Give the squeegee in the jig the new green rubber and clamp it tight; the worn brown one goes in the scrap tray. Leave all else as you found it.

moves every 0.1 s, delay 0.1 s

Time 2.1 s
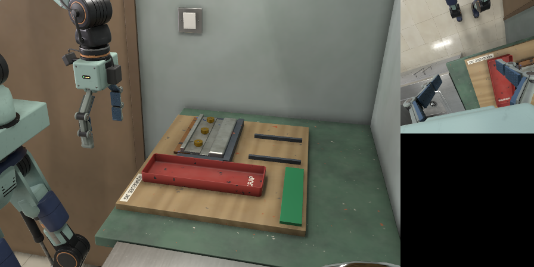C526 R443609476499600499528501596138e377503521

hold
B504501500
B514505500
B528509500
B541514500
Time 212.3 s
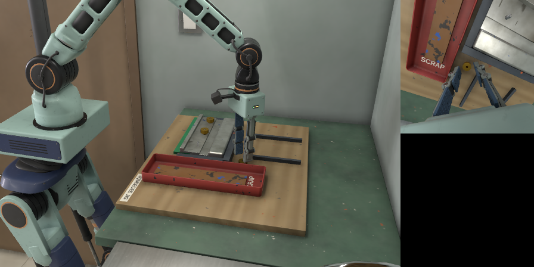C526 R530643515500600500457500590038e459522520

R500506500
R500511499
R500513499
R500510500
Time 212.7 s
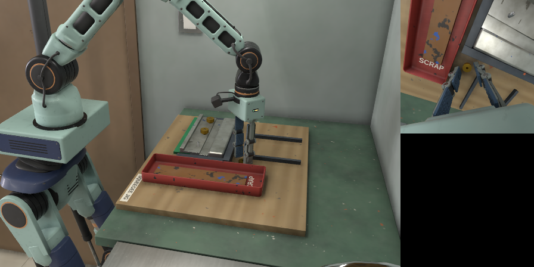C526 R530646514500600500457500591038e460523520

R500506500
hold
hold
hold
R500500500500500500477
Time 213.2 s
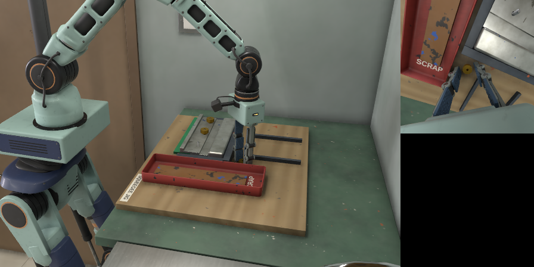C526 R530648514500600500457500591038e461524520

hold
hold
hold
hold
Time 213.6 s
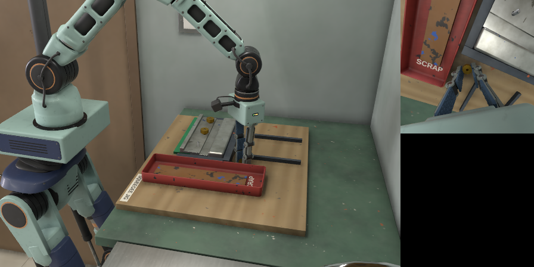C526 R530648514500600500457500591024e461524520

hold
hold
hold
R500495500500490499500
R500487500500472499500
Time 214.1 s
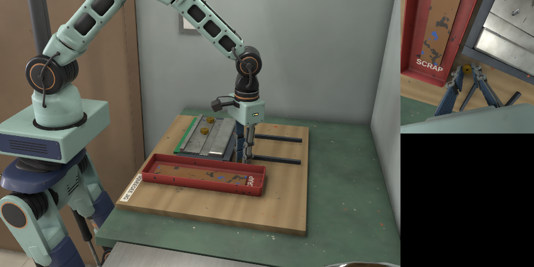C526 R530648514500600500457500591023e461524520

R499480501500458500500
R498479502500452500500
R495481503500449500500
R492485505500449500500
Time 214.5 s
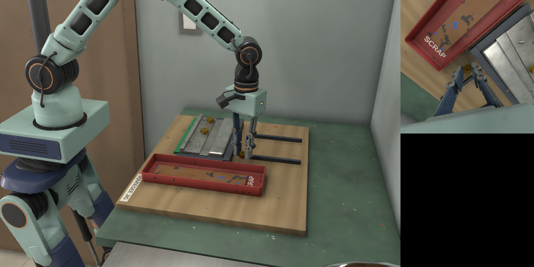C526 R530641515500600500416500554023e457522516

R489489508500448500500
R487493510500448500500
R483496511501448500500
R481498513501448500500
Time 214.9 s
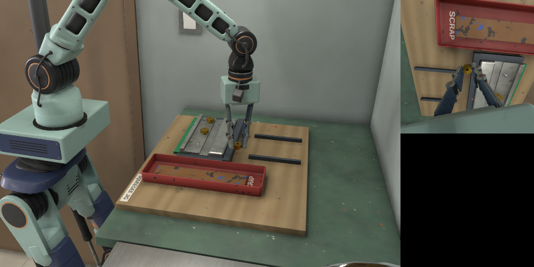C526 R525636518500600500402500479023e452519511

R480499514500447500500
R480500514500448500500
R480500514500449500500
R480500513501448500500
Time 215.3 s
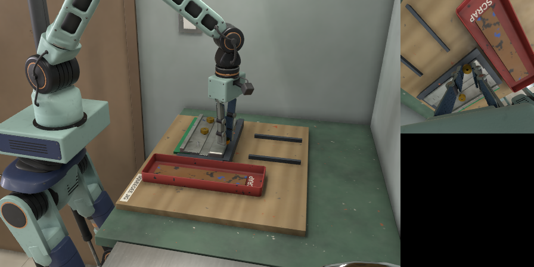C526 R517635524500600500446500416023e446516508

R481500513501450500500
R483500511500457500500e493501486
R488500508500470500500e496504483
R495500504501486500500
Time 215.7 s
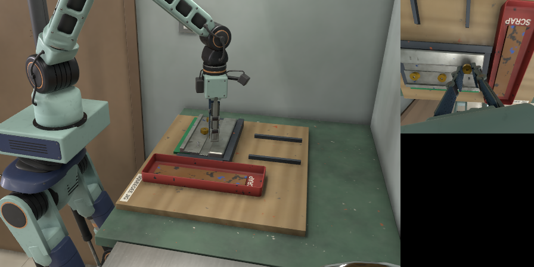C526 R509636530500600500516500401023e442515503

hold
hold
hold
hold
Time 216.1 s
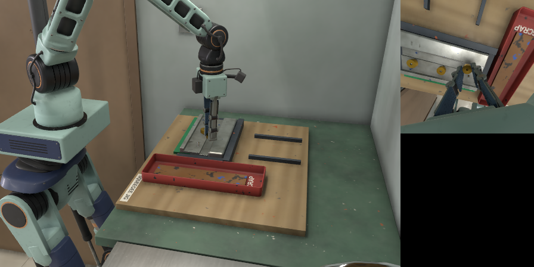C526 R508636531500600501528501404023e442516500

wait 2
R493500499e496500495
R486500498e491500491
R482500497e489499489
R483500498e490500489
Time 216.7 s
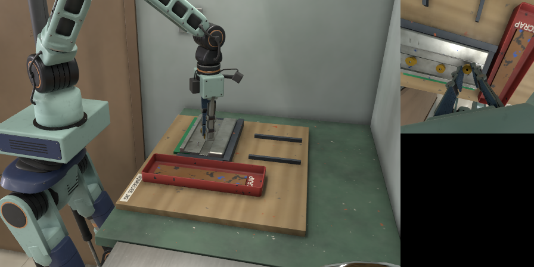C526 R505636530500600500528500404023e440516498

R487502499e493501490
R491503499e497503492
R495505499e501505492
R498506499e504506492
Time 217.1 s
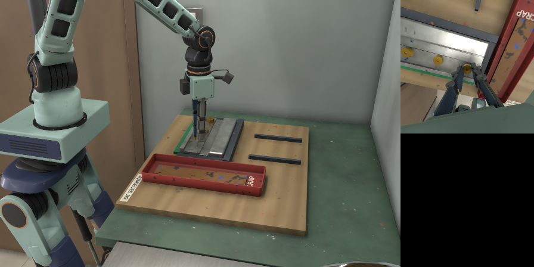C526 R499636530500600500528500404023e436516494

R500504500e504505496
Re502502499
R500500501499500500500
R500500500
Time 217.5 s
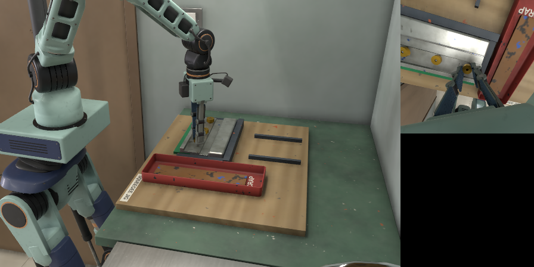C526 R499638530500600500528500404023e437518492

hold
hold
hold
R500503500
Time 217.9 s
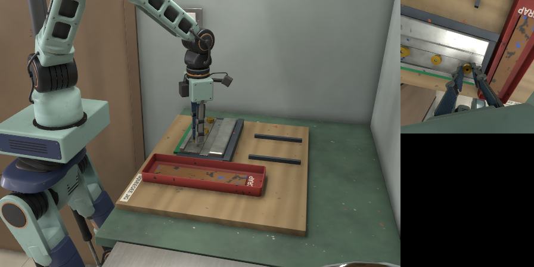C526 R499638530500600500528500404023e438518492

R500505500
R500504500
R500502500500504500500
R500501500500524500500
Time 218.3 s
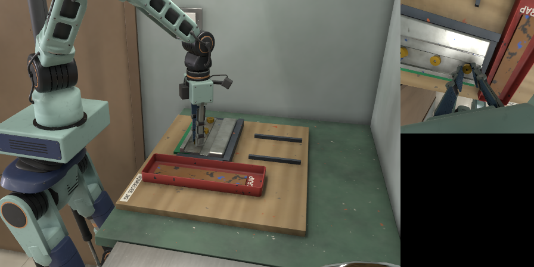C526 R499640530500600500527500404023e439518492

R500501500500546500500
R500501500500556500500
R500501499500559500500
R500501499500559501500
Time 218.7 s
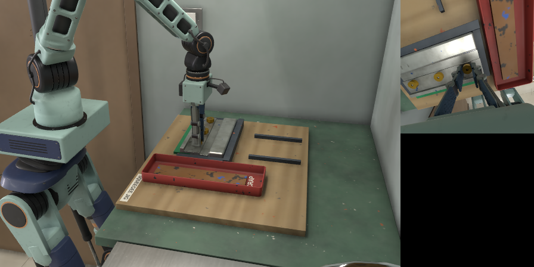C526 R499640530500600500461500408023e438514499

R500501499500559501500
R500501499500559501500
R499501499500559501500
R499501499499559501500
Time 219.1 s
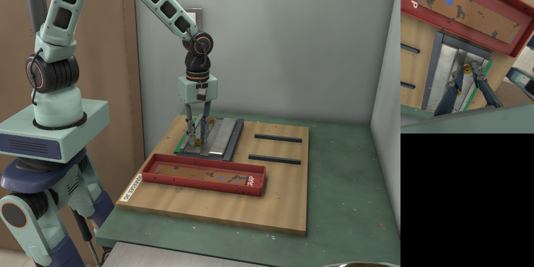C526 R499640530500600501404500472023e437511509

R499501499499559501500
R499501499500558501500
R499501499500559501500
R499501499500558501500
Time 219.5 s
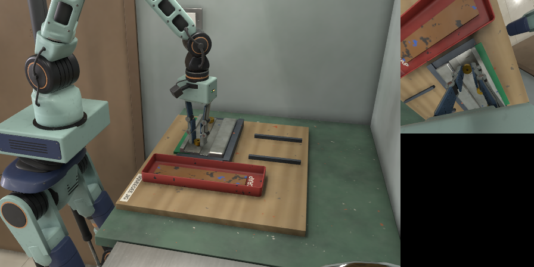C526 R499640530501600500418501557023e437508516

R499501499500558501500
R498501499500558502500
R498501499501559501500
R498501499501559501500e500500507
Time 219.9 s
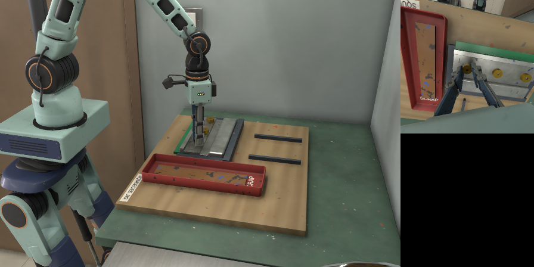C526 R499640530501600500492500600023e437507523

R498501500501559501500
R498501500501559501500
R499501500500558501500
R499501500501558501500
